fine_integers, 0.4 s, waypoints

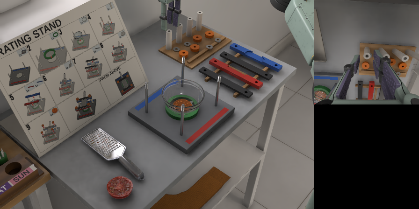R 819 114 112, 0 0 -100, 34 -94 -1, 33. Base. Camera -204 772 882, 63 -38 -68, -51 -86 0
81936,11351,11185,-30903,-5355,22,3299,0,0,0

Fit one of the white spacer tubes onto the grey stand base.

81792,11298,7507,-30978,-5363,51,3299,-17,19,0
